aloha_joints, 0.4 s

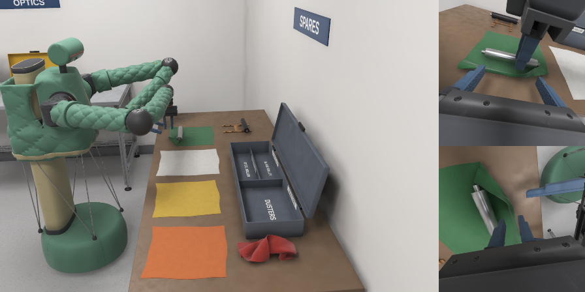R joints 95 35 -93 121 94 -88 -5, 611 -25 868, 0 0 -100, -100 -2 0, 27. L joints 100 19 -116 143 22 -111 -55, 561 -13 856, 93 2 -38, 2 -100 0, 109. Torso joints 504. Base. Camera 849 -2092 1686, 2 91 -42, 100 -3 -2
[1.748, 0.333, -2.031, 2.492, 0.393, -1.939, -0.954, 0.99, 1.665, 0.608, -1.615, 2.119, 1.635, -1.534, -0.083, 0.25, 0.504, 0.000, 0.000, 0.000]

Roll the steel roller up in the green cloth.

[1.748, 0.333, -2.031, 2.492, 0.393, -1.939, -0.954, 0.99, 1.649, 0.601, -1.624, 2.116, 1.616, -1.525, -0.079, 0.25, 0.504, 0.000, 0.000, 0.000]
